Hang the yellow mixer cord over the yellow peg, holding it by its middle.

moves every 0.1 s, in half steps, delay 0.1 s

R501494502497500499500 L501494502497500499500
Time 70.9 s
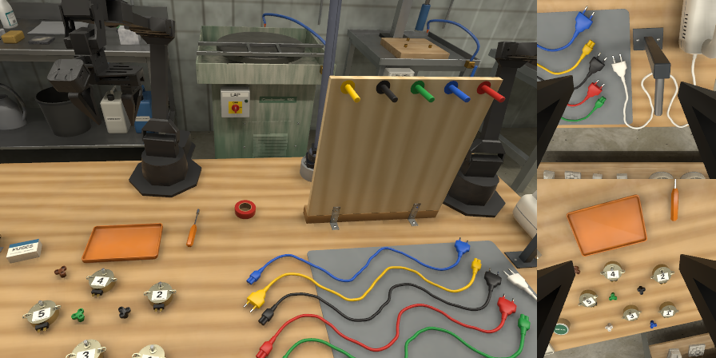C538 R429588402500600500600500497066 L664588395500600501600500497066

R508496498497498499500
R518500495495494498497
R542506484493486495500
R567514473489476492497 L498494501
R592522464485466490500
R612530458483458486497
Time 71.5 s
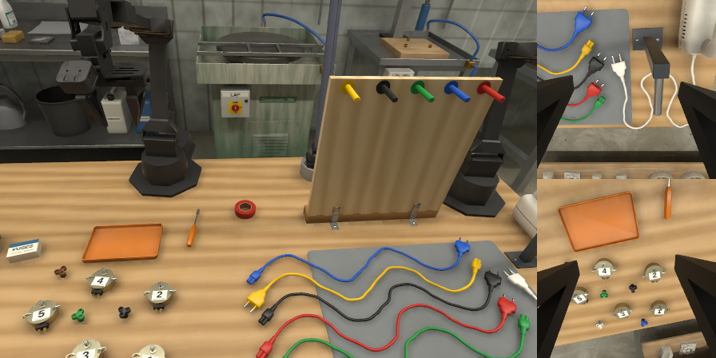C538 R434589400502600497600498505060 L664588395500600501600500496066

R625536453484454483500
R632538454484452483497
R635540455484452483500
R636544457483452484497
R636546457483452484500
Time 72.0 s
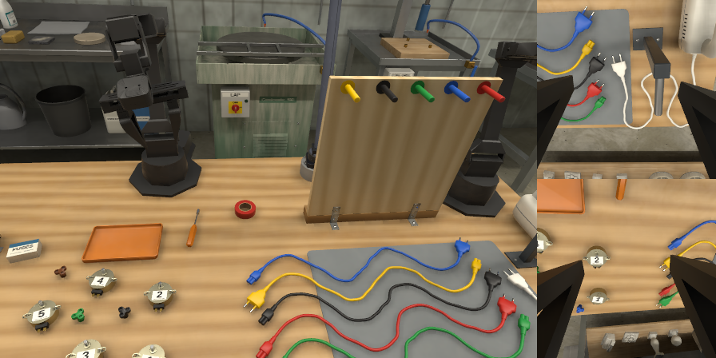C538 R457596392514598489593491534051 L663588395500600501600500496066

R637546458483452484497
R637546458483452484500
R638546460484452483497
R635546459484452483500
R635544459483452484497
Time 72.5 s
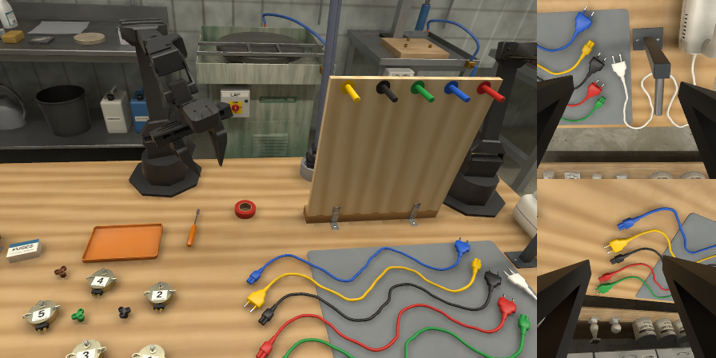C538 R483605384528595485576487563045 L663588395500600501600500496066

R636540457482454483500
R634540458481454481500
R635542459481454481500
R634542462481454481495
R636546466482454483500
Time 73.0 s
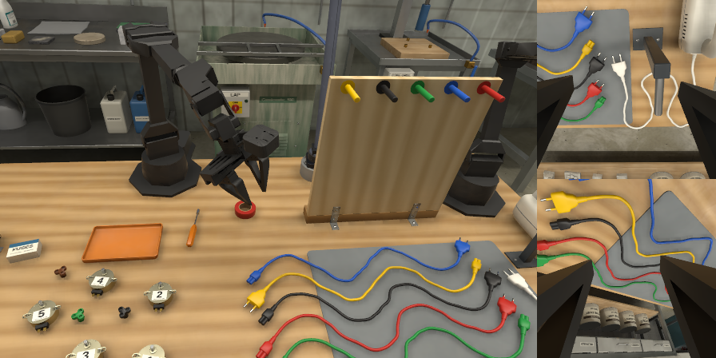C538 R507615376542590487551489585038 L663588395500600501600500496066

R637548467482454483500
R635552468483454482500
R634552471482454480500
R632554475482454480500
R632556479482454480497
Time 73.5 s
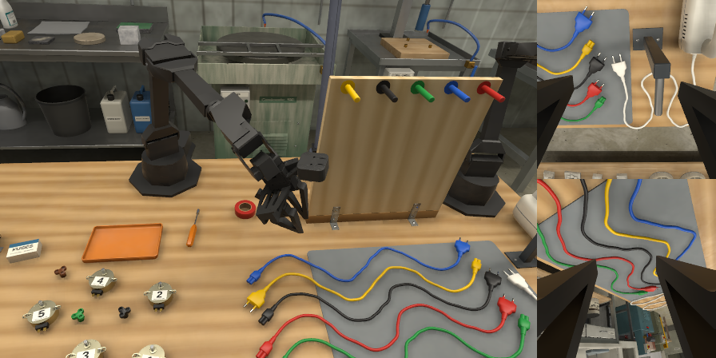C538 R531627371554584493520495598037 L663588395500600501600500496066

R627560484482456480500
R621562485483458482500
R607560488484462483500
R591554492487466484500
R571540496488472486500
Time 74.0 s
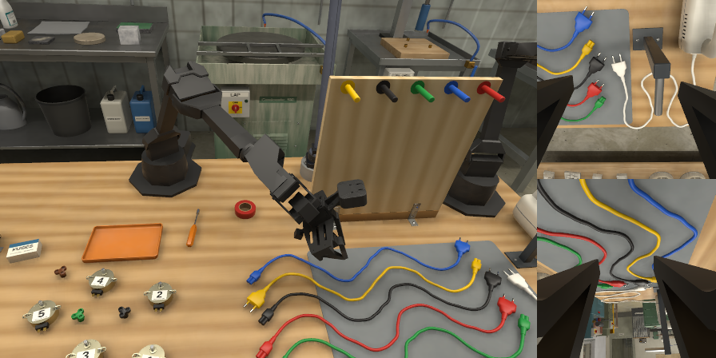C538 R553642368562578502491504599034 L663588395500600501600500496066

R553522497492480489500
R536504499494488492500
R522492499
hold
hold
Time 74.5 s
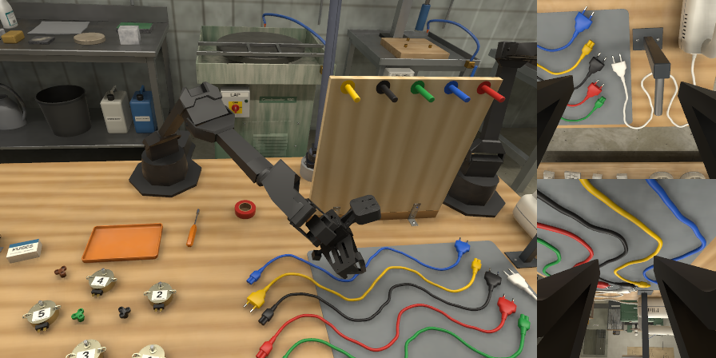C538 R560649368565576506480509598034 L663588395500600501600500496066

R509482500
R516488500
R524500503496496497500
R539518504493494499500
R551534507491492500500
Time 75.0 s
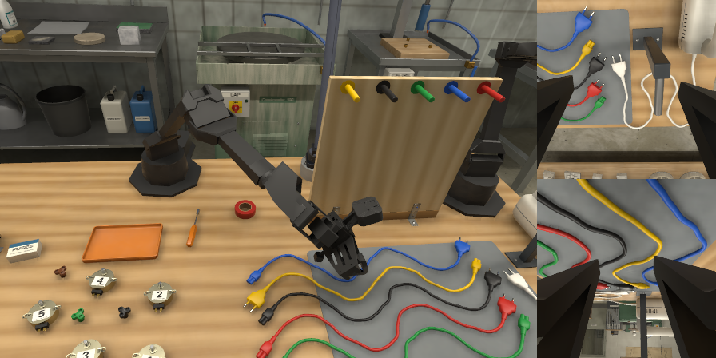C538 R562651368565576507479509597034 L663588395500600501600500496066

R558546507489490501500
R558548507489492501500
R550544505491494500500
R540536503493496499500
R530524500
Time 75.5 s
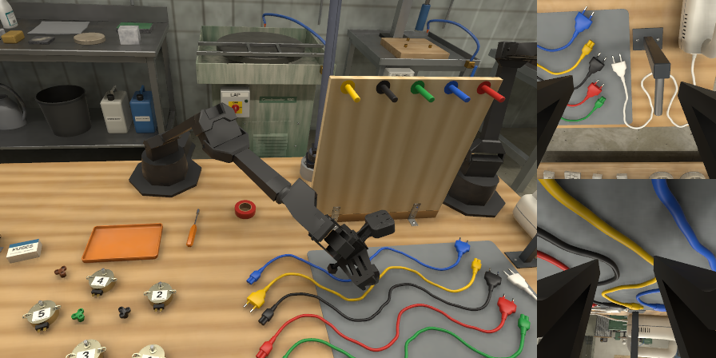C538 R571663370562578507473512596034 L663588395500600501600500496066

R521510498495500498483
R516498496
R514494497496500497466
hold
R509496500
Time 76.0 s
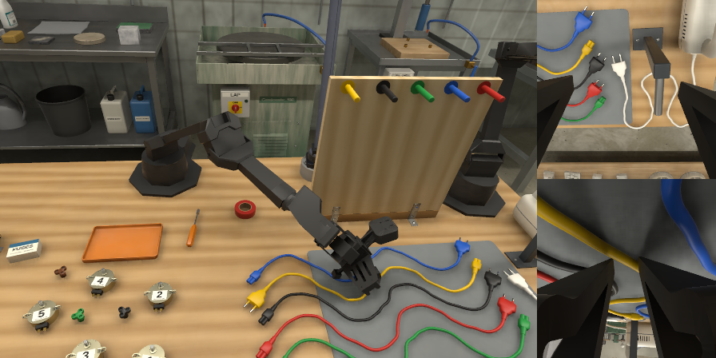C538 R573666370562579506473513595008 L663588395500600501600500496066

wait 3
R506484503
R504470503498500496500
R497440504497498495500
R490404503496498493500
R481362503494498489500
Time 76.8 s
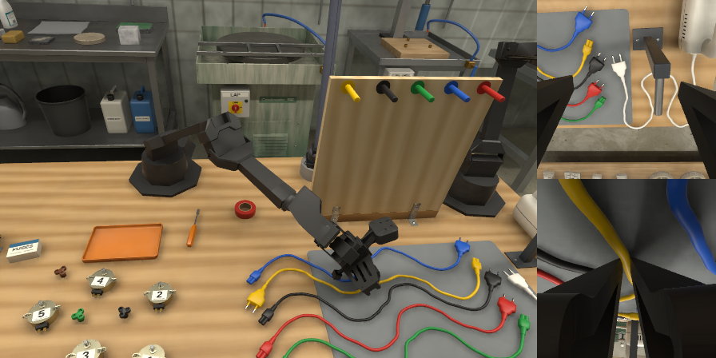C538 R572666370561579507472513595005 L663588395500600501600500496066

R475318500491498484500
R469286496488498482500
R462276500487498480500
R457280505487500480500
R455284508488500482500
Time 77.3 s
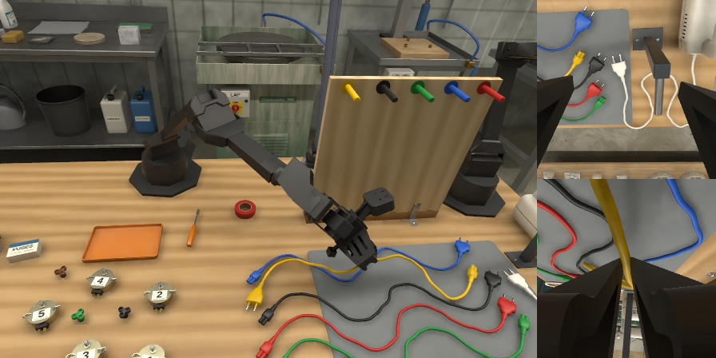C538 R566642371565576507471516594005 L663588395500600501600500496066

R450286513488498482500
R448288517488498482500
R442290520488498482500
R443292524488500482500
R441294529488500482500
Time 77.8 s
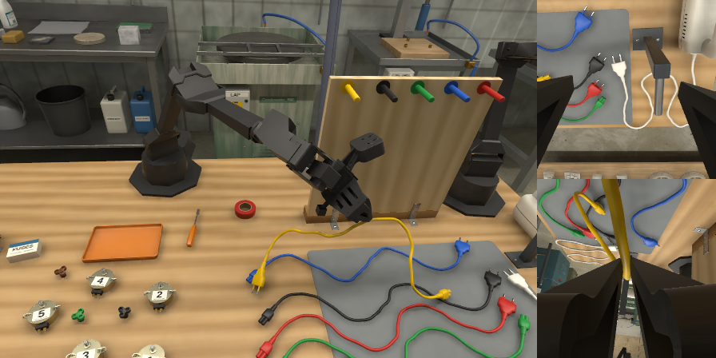C538 R557614374569572505471521593005 L663588395500600501600500496066

R440296532488498482500
R440292537485498481500
R439290542485498481500
R440292553485498481500
R443298563485498481500
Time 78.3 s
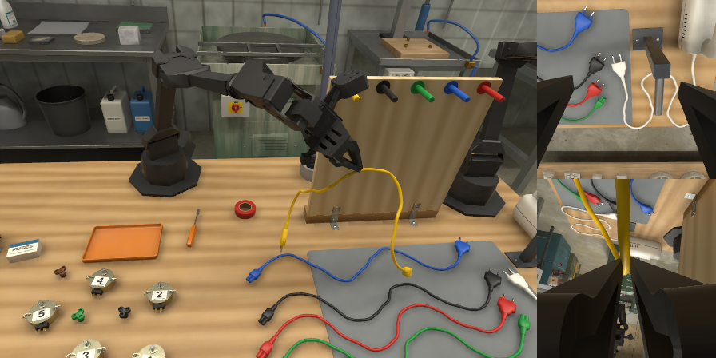C538 R548587378573568504472525593005 L663588395500600501600500496066

R448310573485498481500
R456324583486498483500
R464344585486498483500
R473366585
R479392570
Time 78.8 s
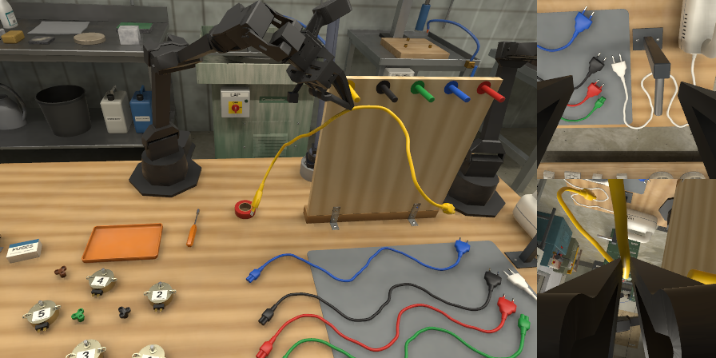C538 R542564389577564502473530591005 L663588395500600501600500496066

R482412555490498490500
R483430541
hold
hold
hold
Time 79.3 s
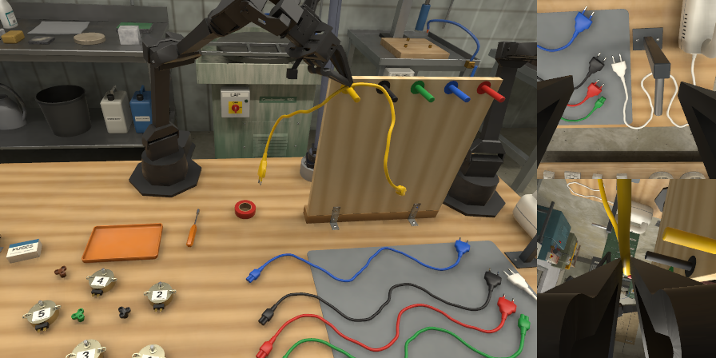C538 R542560394577563502473531591005 L663588395500600501600500496066

hold
R481452528494496492500
R480458535496492493500
R479466550501484497500
R479476559503478501500
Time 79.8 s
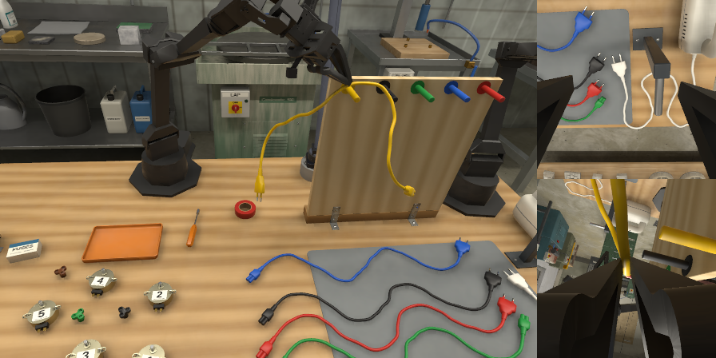C538 R541560395577564505470530590005 L663588395500600501600500496066

R479484566505474504500
R480488568506474503500
R481492567506478503500
R483492561505482502500
R482486560503484501500
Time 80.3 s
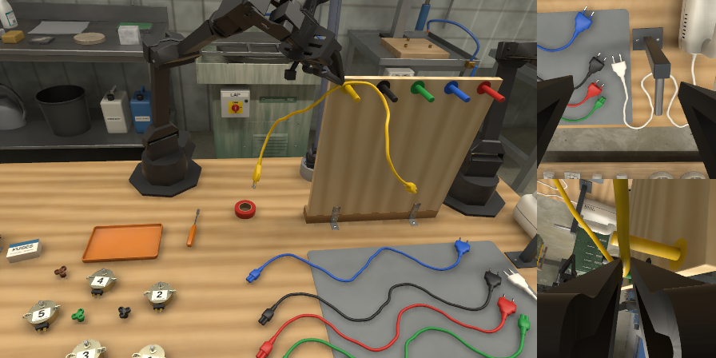C538 R540564404571568520455521587005 L663588395500600501600500496066

R483480557499486498500
R483476548498488496500
R483470541
R485466531
hold
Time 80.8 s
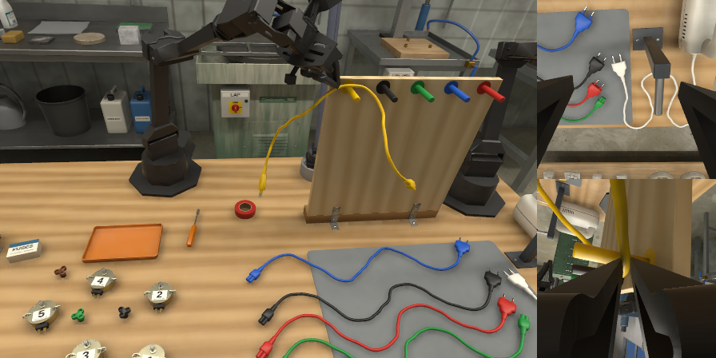C538 R539567409568569526450518585005 L663588395500600501600500496066

hold
R486462521496498493500
hold
hold
hold
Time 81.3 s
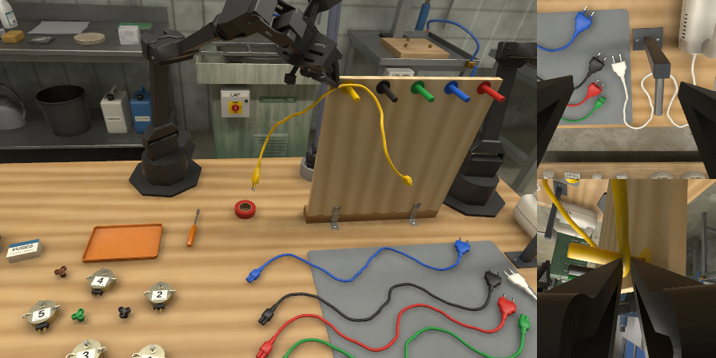C538 R539567409567569526449517585005 L663588395500600501600500496066

hold
hold
hold
R487462518494498492517
hold
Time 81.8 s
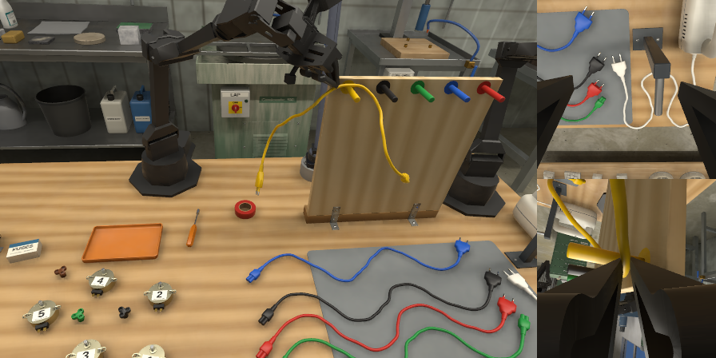C538 R539567409567569526449517584010 L663588395500600501600500496066

hold
hold
hold
R479456516
R468446513494500494506
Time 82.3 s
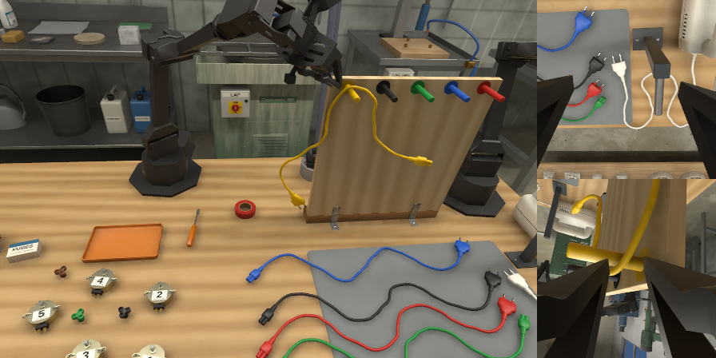C538 R539567409567569526449517584022 L663588395500600501600500496066

R445432503
R423416492495500491509
R401410481
R385408476
R378418475
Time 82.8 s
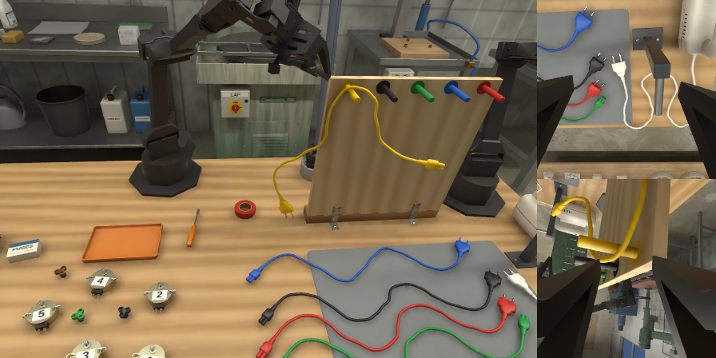C538 R528559405567569527449516584032 L663588395500600501600500496066

R380430476
R396442483
R418450494492500493503
R445458507
hold
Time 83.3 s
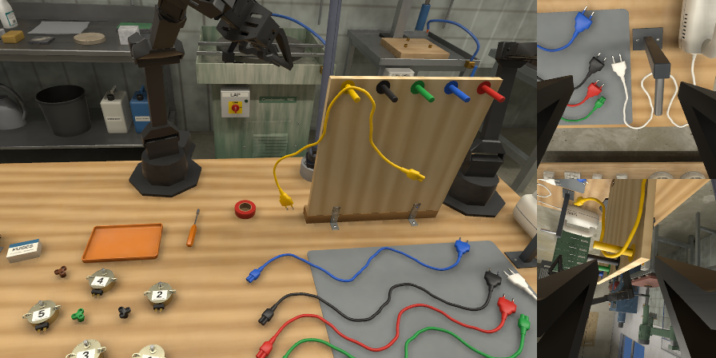C538 R511554398568568528449516585035 L663588395500600501600500496066

hold
hold
hold
hold
hold
